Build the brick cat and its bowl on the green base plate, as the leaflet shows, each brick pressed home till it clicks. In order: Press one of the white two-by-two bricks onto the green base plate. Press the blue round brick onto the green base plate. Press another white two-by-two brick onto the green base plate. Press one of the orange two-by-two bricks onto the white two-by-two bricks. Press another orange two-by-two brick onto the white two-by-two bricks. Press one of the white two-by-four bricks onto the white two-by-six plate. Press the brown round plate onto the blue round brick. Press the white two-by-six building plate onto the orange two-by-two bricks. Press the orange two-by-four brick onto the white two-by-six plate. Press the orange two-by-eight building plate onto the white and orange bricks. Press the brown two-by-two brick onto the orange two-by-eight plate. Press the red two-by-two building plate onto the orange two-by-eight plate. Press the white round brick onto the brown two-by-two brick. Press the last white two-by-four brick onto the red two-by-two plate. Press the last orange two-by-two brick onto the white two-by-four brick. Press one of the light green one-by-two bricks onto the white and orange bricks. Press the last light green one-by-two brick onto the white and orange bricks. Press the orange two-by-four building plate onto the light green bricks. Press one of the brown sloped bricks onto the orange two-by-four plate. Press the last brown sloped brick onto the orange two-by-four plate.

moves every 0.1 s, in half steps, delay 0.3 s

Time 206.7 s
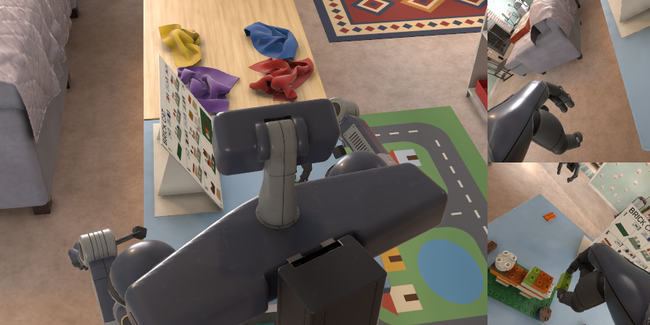C542 R527802571499600500401499486014t515527624i515568625m507544563r490542556l478541551e590770515 L409811508500600500550500413043t515482624i524424625m506425625r490459566l479461560e442797420

R499500497
hold
hold
hold
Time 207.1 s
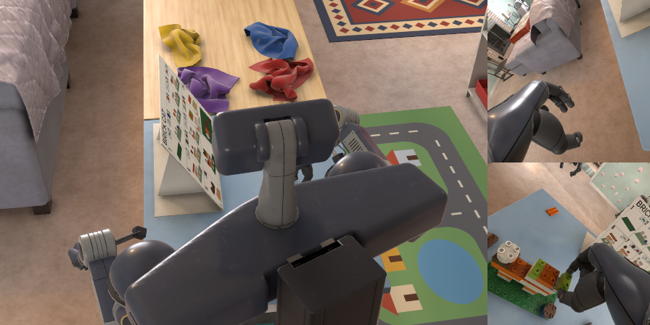C542 R527806571500600500401500486014t515527624i515568625m507544563r490543556l478542551e589772514 L409811508500600500550500413043t515482624i524424625m506425625r490459566l479461560e442797420

hold
R498498496
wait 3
R500504496500498500500
R501512491
R501512491
R500508496
